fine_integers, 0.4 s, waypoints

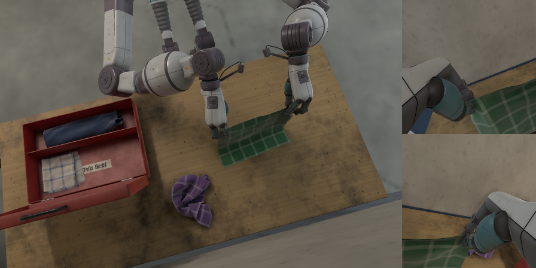R 879 -51 1020, 35 9 -93, 87 -41 28, 0, tips 22 51 153, 31 64 155, 6 58 153. L 877 199 1021, 29 -16 -94, -96 -6 -29, 0, tips 21 -50 153, 30 -64 155, 5 -57 152. Base. Camera 1165 -187 2020, -29 6 -96, 31 95 -4
87888,-5117,101995,24911,16352,5247,0,2168,5148,15333,3126,6417,15541,597,5795,15287,87675,19916,102058,-21658,20909,-4918,0,2064,-4992,15321,3031,-6353,15523,487,-5686,15245,0,0,0

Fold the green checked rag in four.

83746,-4968,98559,24749,16308,5370,0,2523,8367,13856,2817,4069,14456,685,5004,14837,83501,20015,98647,-21519,20825,-5045,0,2568,-8288,13821,2867,-3933,14415,644,-5059,14902,17,0,-1
